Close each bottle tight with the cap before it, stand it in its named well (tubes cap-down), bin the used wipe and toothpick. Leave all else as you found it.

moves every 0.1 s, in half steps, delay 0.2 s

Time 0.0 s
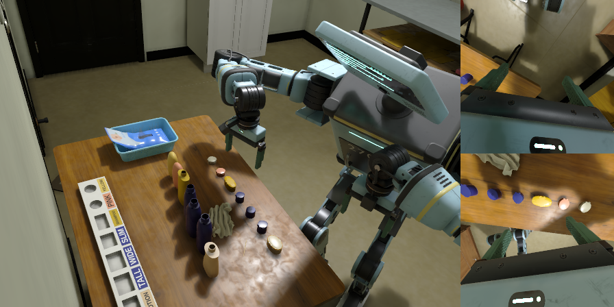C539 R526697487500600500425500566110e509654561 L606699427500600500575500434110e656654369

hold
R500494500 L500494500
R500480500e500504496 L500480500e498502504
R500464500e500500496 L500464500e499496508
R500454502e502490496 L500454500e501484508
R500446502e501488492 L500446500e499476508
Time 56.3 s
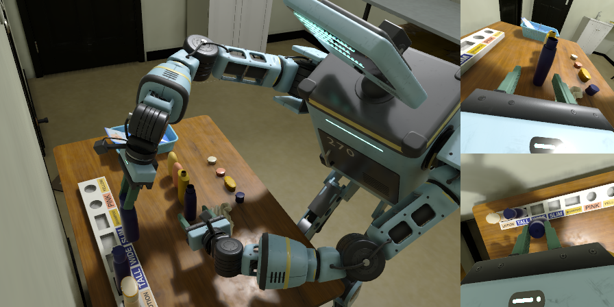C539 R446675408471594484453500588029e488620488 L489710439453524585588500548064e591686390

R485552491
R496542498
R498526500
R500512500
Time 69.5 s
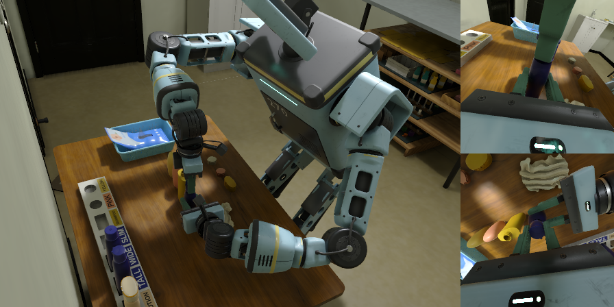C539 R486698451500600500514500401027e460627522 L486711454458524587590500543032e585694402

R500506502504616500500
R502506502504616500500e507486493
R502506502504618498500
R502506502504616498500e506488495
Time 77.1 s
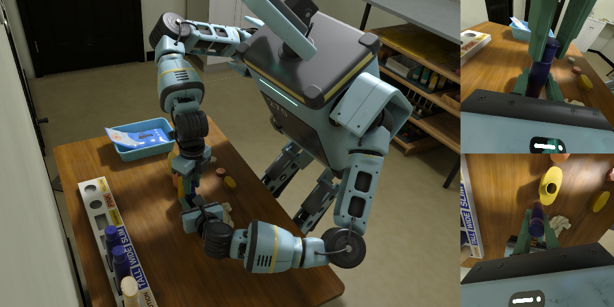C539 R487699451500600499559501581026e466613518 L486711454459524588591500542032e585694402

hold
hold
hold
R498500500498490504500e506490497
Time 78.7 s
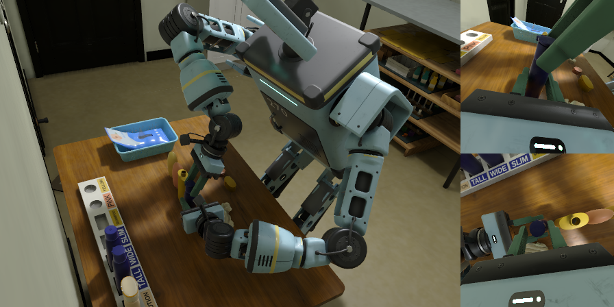C539 R486699451459589481460501591041e475604513 L486711454458524587590500543040e586694402

hold
R500490500e489504509
R500474500e483504516
R498452502e482494524
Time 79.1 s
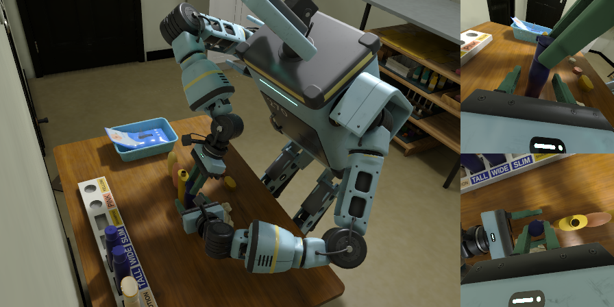C539 R486699451458588481458499591027e475603512 L486711454458524587590500543064e586694402

R498434500e490476527 L500500500
R498422498e493472529
R492422497e485486530
R473440487
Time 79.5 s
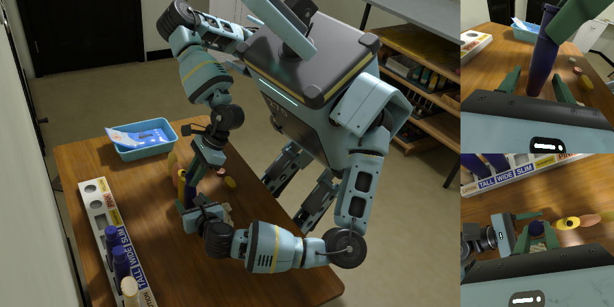C539 R485689451458588481458500591027e472602517 L486711454458524587590500543064e586694402

R449460473500498498500
R430480460
R413494452500498500500
R407502449500498500500e491528491
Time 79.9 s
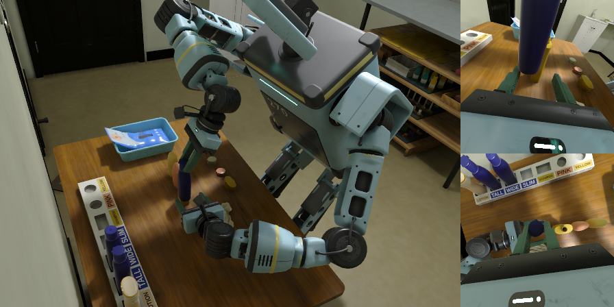C539 R480676448458589480457500590027e469600522 L486711454458524587590500543064e586694402

R407502447500496500500e497528486
R409500446e498534482 L500500500
R407502449498498500500e500540476
R407504449498496500500e505544467
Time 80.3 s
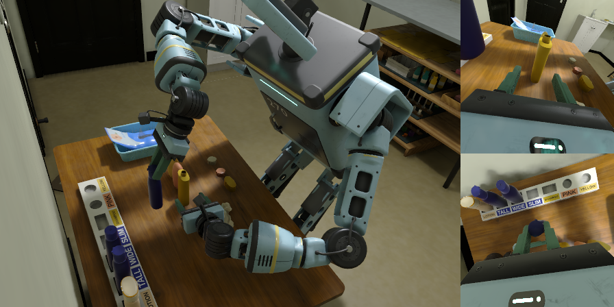C539 R460675437459589480456500590027e467606520 L486711454458524587590500543064e586694402

R411512450e514548458
R421524455
R436538464
R462548475498498502500
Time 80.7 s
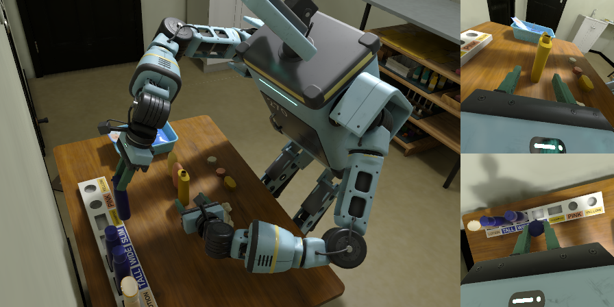C539 R440676426460589479454500589027e468616513 L485711454458524587590500543064e585694402

R483550488
R496540496
R500526498500500500500
hold
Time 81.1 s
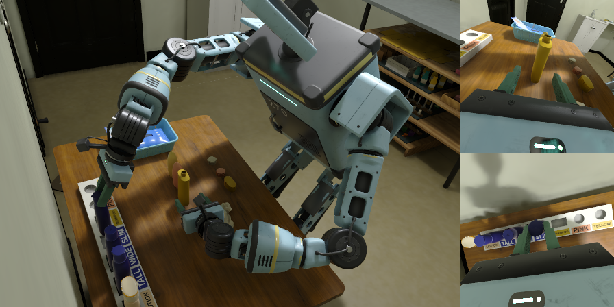C539 R431685421459588478453500588027e471627507 L486711454458524587590500543064e585694402

hold
hold
R500500500
hold
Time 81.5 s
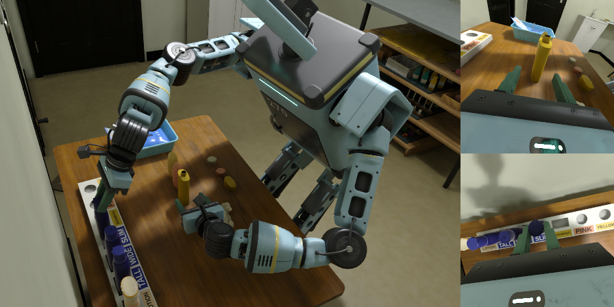C539 R430688420459588478453500588027e471629506 L486711454458524587590500543064e585694402

R506504499500504500500
R510506499500506500500
R510510499500506502500
R508512499
R506516499
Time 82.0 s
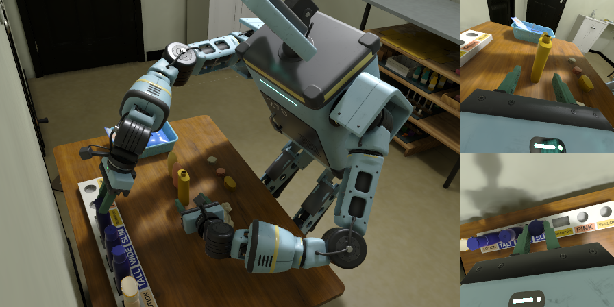C539 R432689420458588479456500590027e472629506 L486711454458524587590500543064e586694402

R502520500
R500522500
R498520500
R500516500
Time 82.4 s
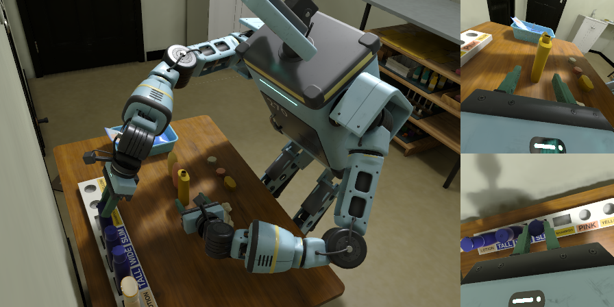C539 R433693420457588480456499590027e472631505 L486711454458524587590500543064e585694402

R500512500
hold
hold
hold
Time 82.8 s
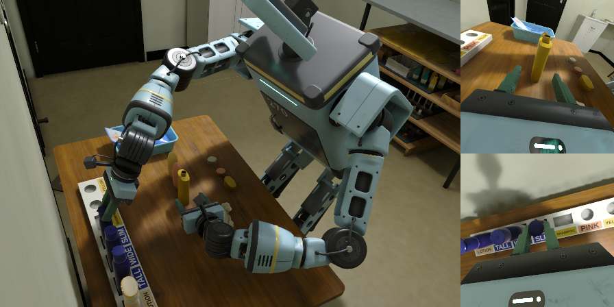C539 R433696420457588479456499590027e472633505 L486711454458524587590500543064e586694402

R500500500500500500513
hold
hold
hold
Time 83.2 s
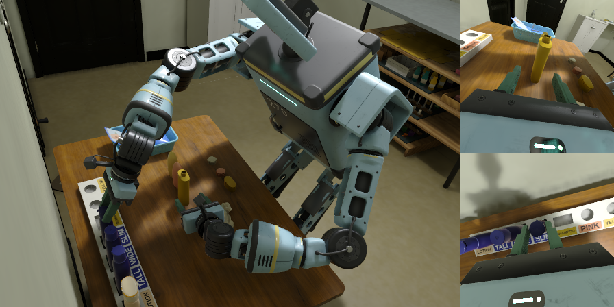C539 R432696420457588479456499590039e472633505 L486711454458524587590500543064e586694402

R509486505e496478504
R524464516
R543448532502500500500
R565452546502500498500
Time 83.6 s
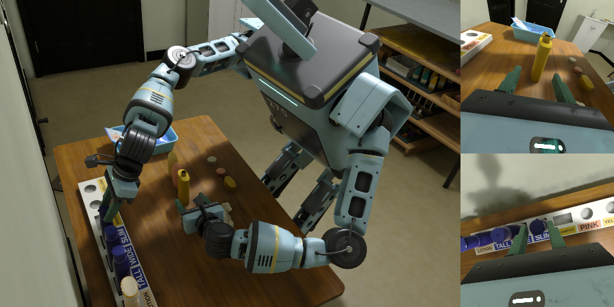C539 R434694421457588480456499590040e472631506 L486711454458524587590500543064e586694402

R578464557502500496534e475434553
R585480566502498496500e479442550
R587492570504498496500e484454544
R587500570e489462537
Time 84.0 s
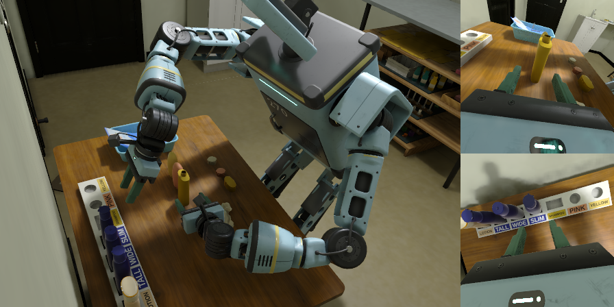C539 R448685432459589480456500590055e466618515 L486711454458524587590500543064e585694402

R587500568502500496500e493464533
R585500568504498496500e495470529
R587500570504498496500e498474522
R587502570504498496500e502476518
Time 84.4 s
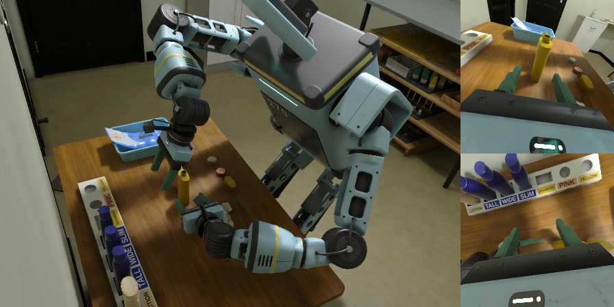C539 R467685447462590481455500589074e464608524 L486711454458524587590500543064e586694402

R587500570502498496500e505476514
R587502570501500494500e507480507
R587506570503500494500e510484499
R585518568504498496500e513492487
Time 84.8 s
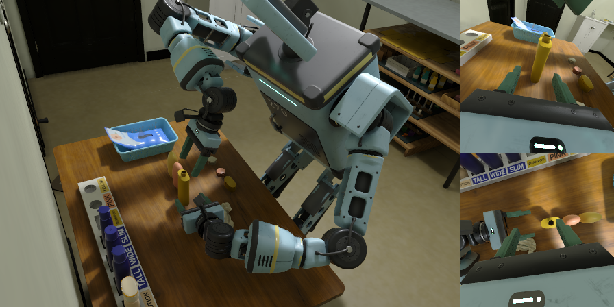C539 R486685462465592482453500588074e464603528 L486711454458524587590500543064e586694402

R587536568504498496500e515504470
R585564566
R576584559502500496500
R558590545
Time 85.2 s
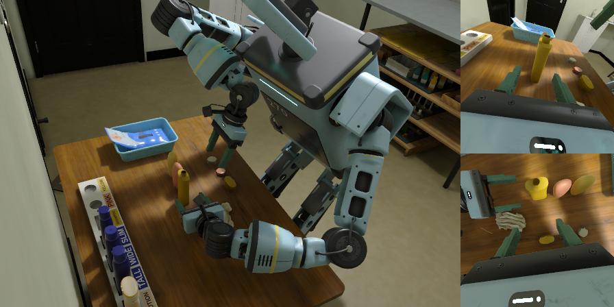C539 R507693479468593483453499588074e468603522 L486711454458524587590500543064e585694402

R539582530
R519560514500500498500
R509536505e504524484
hold
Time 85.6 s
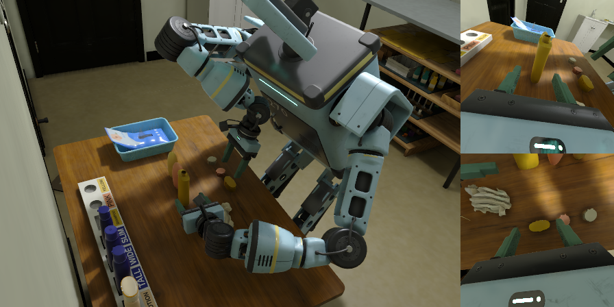C539 R516710486470594484452500588074e471615511 L486711454458524587590500543064e585694402

R500504500
hold
hold
R498506500 L501504510
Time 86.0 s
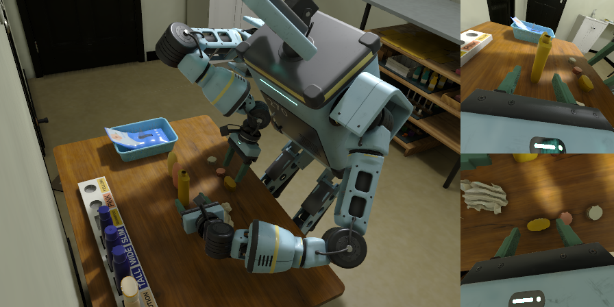C539 R516712486470594484453500588074e472616510 L486711454458524587590500543064e585694402

R498516500 L498508520500502500500
R498532500 L489506533
R500544500 L482502544
R500544500e495548490 L477500550
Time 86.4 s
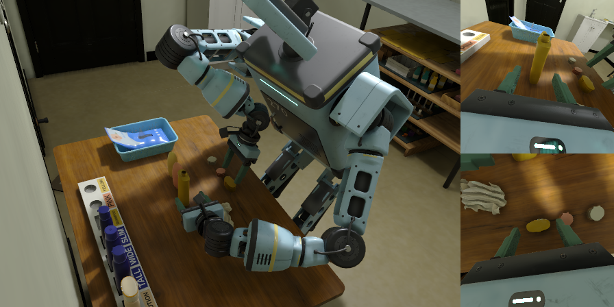C539 R516714486470594484453500588074e471618509 L485712457459524588590500543064e585695403

R500538500500500500460e486556501 L476500548
R500526500500500500460e488540503 L482500540
R498514500500502500460e498518500 L486498525500500500460
R500506500500500500460e498504500 L493500513500500500460
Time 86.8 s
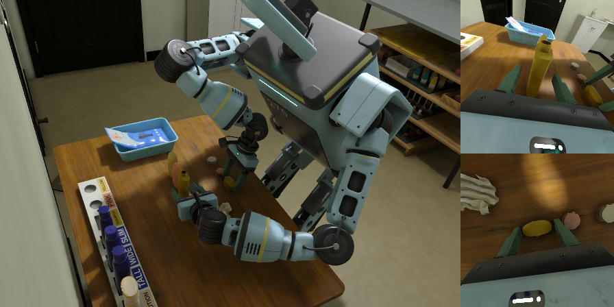C539 R516723486470594484452500588060e470628508 L481712467459524588591500542064e580697407

R500506500500500500490 L498502504500500500460
R500506500500500500490 L500500500500500500460
R500506500500500500490 L500500500500500500469
hold
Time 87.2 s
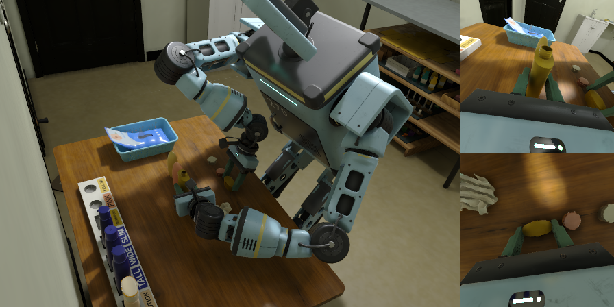C539 R516724486470594484453500588056e470629508 L479712470459524588591500542028e578697408

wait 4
R500500498
R498484498
R496464498
R487438493
R472420485502502500500e482430540
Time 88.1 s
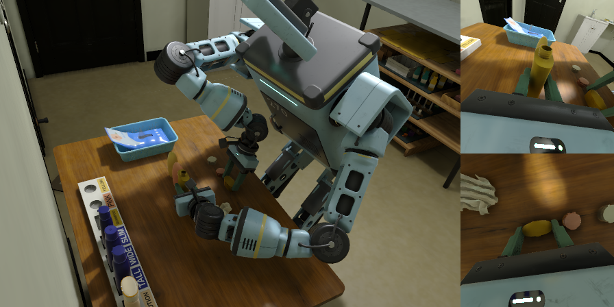C539 R516721486470594484453500588056e469627509 L479712470459524588591500542028e578697408

R451414474e477424556
R437414466500502500500e474428569
R428416461500502500500e476440571
R426422459500504500500e482452564
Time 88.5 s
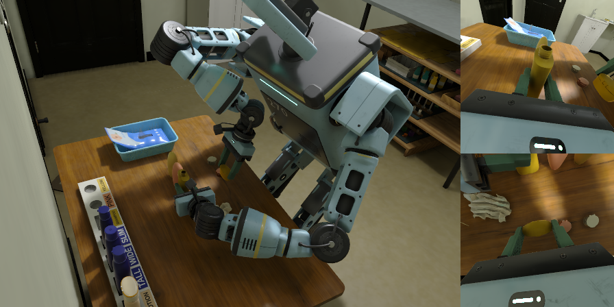C539 R508705482470594485454500589056e464612521 L479712470459524588591500542028e578697408

R426442459e485474550
R426462457500502500500e487490535
R430482460500504500500e488504521
R439496466e491508511
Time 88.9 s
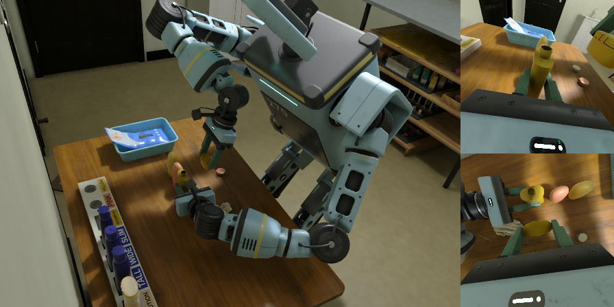C539 R494691474470594485455500589056e461605530 L479712470459524588591500542028e578697408

R456502476
R472500485
R487500493
hold
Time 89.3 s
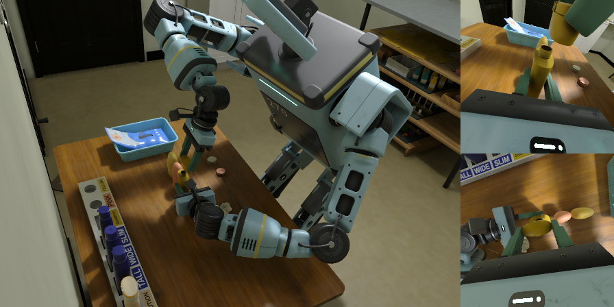C539 R481689467470594486457500590056e459606534 L479712470459524588591500542028e578697408

R500500500
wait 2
R501504506
R501510510
R501516508500502500500
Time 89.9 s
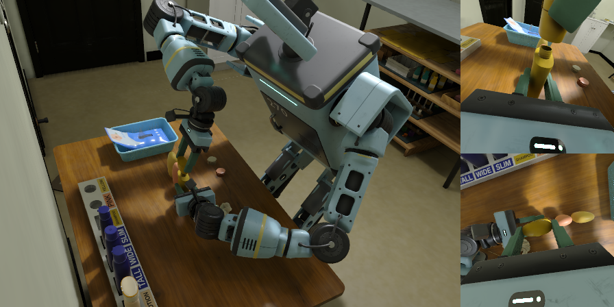C539 R480689466469594485457500590056e459607534 L479712470459524588591500542028e578697408

R500522502
R500524500
R500524500
R500522500
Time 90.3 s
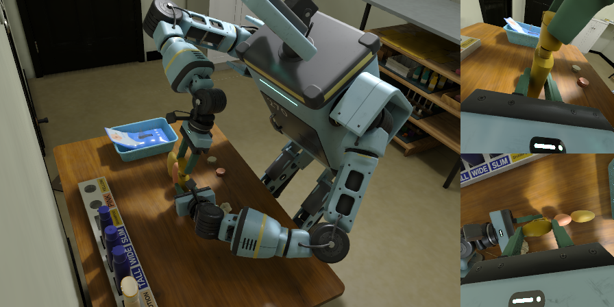C539 R480692467469594486458500591056e458609534 L479712470459524588591500542028e578697408

R500520498
R498520498
R496524498
R496530498
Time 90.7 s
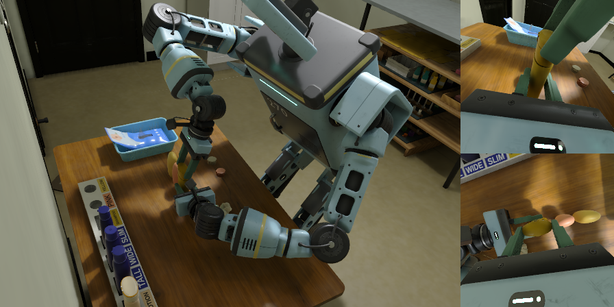C539 R480696467469594485458500591056e458611533 L479712470459524588591500542028e578697408

R496534498
R496532498
hold
hold
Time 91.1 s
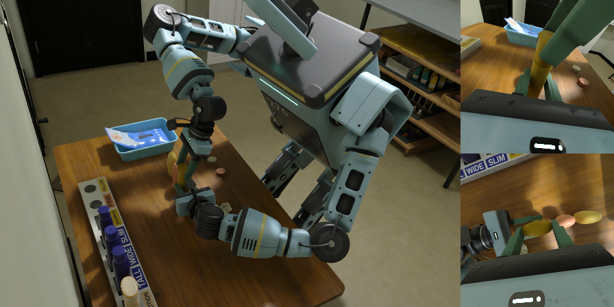C539 R479697467468593485458500591056e458612532 L479712470459524588590499543028e578697408

hold
R498518500e502502496
R500510500
R500502500
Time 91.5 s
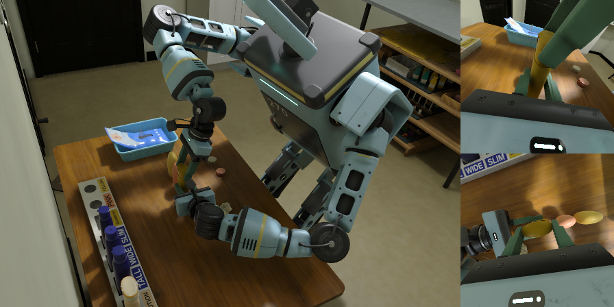C539 R479698467468594485458500591056e458612532 L479712470459524588590500543028e578697408

R502496500
R502494500
hold
R500496500
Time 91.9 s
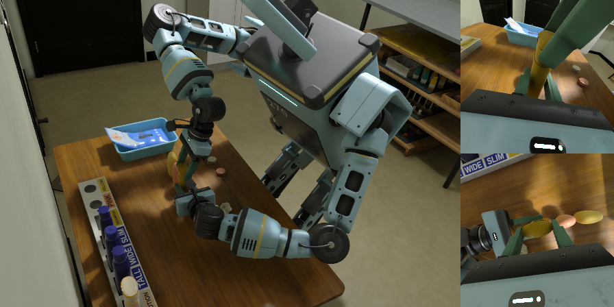C539 R479697467469594486458500591056e458611532 L479712470459524588590500543028e578697408

hold
L500504500498500500536
hold
hold
hold
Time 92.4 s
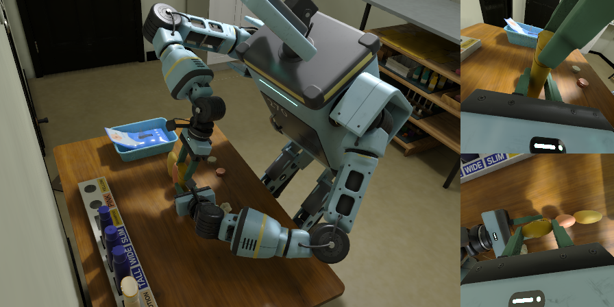C539 R479697467469594486458500591056e458611532 L479712470459524588590500543031e578697408

hold
hold
R500498500
R500488500
R500474500
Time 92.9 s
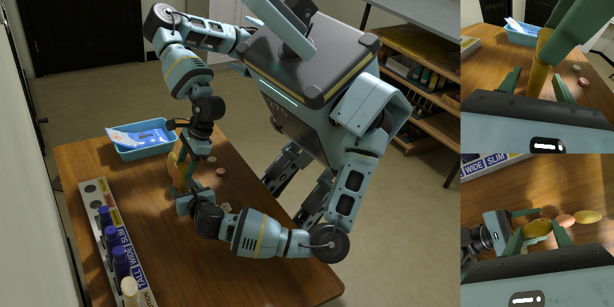C539 R479697467469594486458500591056e458611532 L479712470459524588590500543064e578697408

R502450502
R500430500
R496422498e510456523
R489426495e510460521
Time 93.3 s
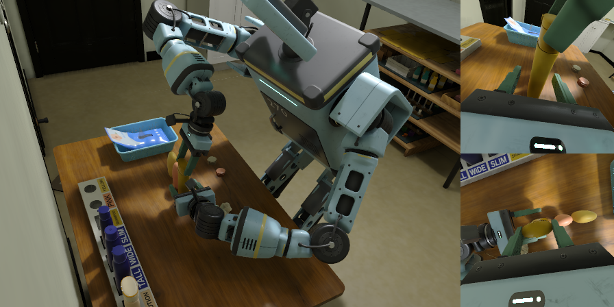C539 R480691467469594486458500591056e458608534 L479712470459524588590500543064e578697408

R468442483500498500500e504478518
R443464469e497500508
R422484457502498498500e494516497
R409496450e493524489
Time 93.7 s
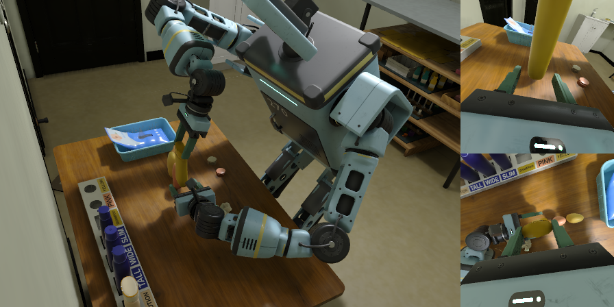C539 R476676465469594485457500590056e460601539 L479712470459524588590500543064e578697408

R405502447500496500500e494528482
R405502449e498528474
R405500449498498502500e499530472
R405502447498498500500e503536464
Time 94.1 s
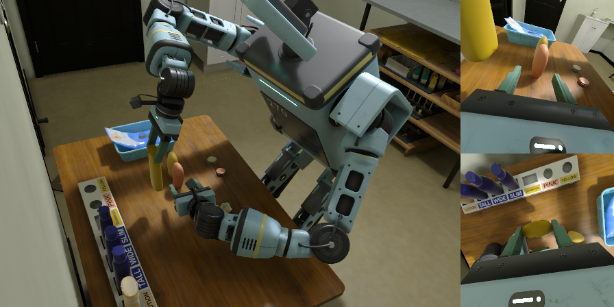C539 R458674455470594486456499590056e459606537 L479712470459524588590500543064e578697408

R404506445498496500500e508540453
R409512448e513542449
R421526455e517546448
R439542466500498500500e517552450
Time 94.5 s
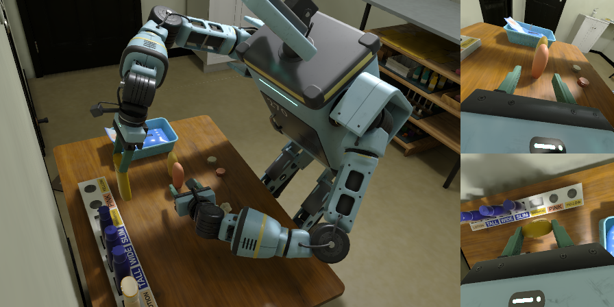C539 R434674443470594485453500589056e460615526 L479712470459524588590500543064e578697408

R464550479e511544469
R483552490e505530485
R496540496498500502500e499518494
R500526498
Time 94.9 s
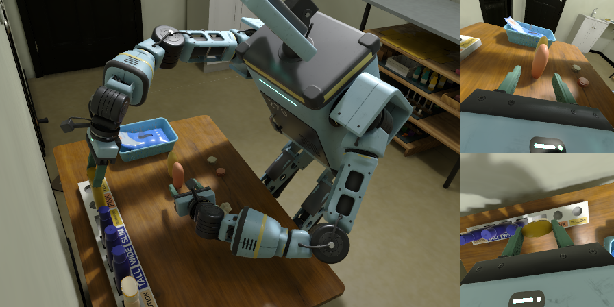C539 R423683437471594485453500588056e462625518 L479712470459524588590500543064e578697408

R500510500
R502504500
hold
hold
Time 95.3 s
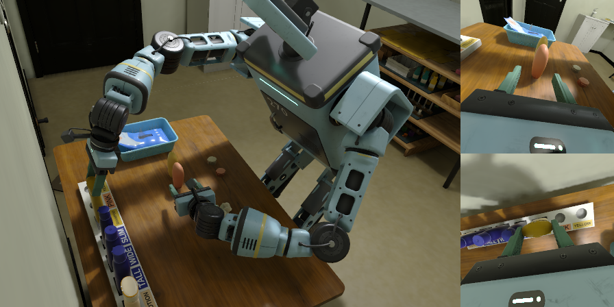C539 R422687436470594484452500588056e462626518 L479712470459524588590500543064e578697408

R500500500
hold
R502504500500500502500
R502508500
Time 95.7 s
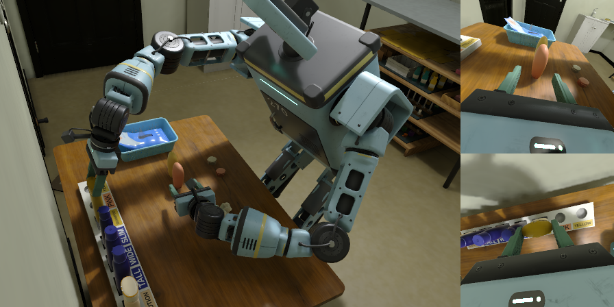C539 R422687436470594484452500588056e462626518 L479712470459524588590500543064e578697408

R500510500
R500514500
R500518500
R500520500
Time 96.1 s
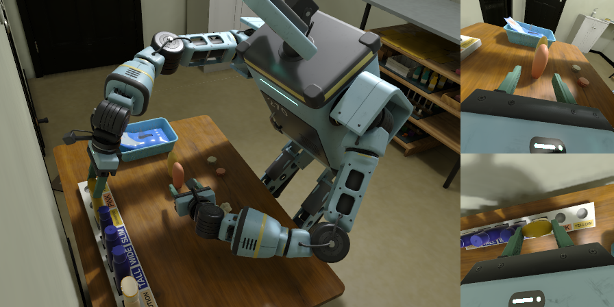C539 R423689436469594484452499588056e462627518 L479712470459524588590500543064e578697408

R500520500
R500520500
R500516500
R500510500
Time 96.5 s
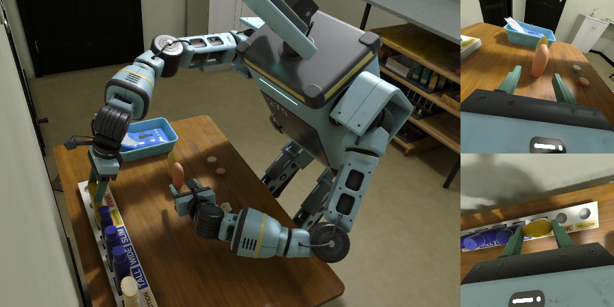C539 R423693436469594484452499588056e462629518 L479712470459524588590500543064e578696408

R500504500
R500504500
hold
hold
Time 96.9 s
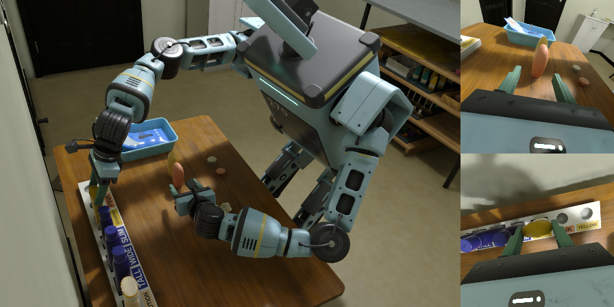C539 R423695436469594484452499588056e462630518 L479712470459524588590500543064e578696408

R500504500500502500513
hold
R500502500500500500500
hold
